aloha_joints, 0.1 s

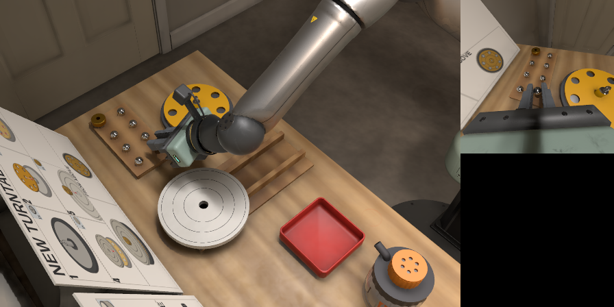R joints 56 51 40 89 -107 52 -69, 609 -458 867, 28 -76 -59, -94 -35 0, 16. Torso joints 420. Base. Camera 895 94 1622, -39 -46 -80, -76 65 0
[0.969, 0.897, 0.692, 1.545, -1.869, 0.914, -1.210, 0.15, 0.420, 0.000, 0.000, 0.000]

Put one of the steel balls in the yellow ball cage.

[1.041, 0.810, 0.740, 1.616, -1.813, 0.903, -1.257, 0.09, 0.421, 0.000, 0.000, 0.000]
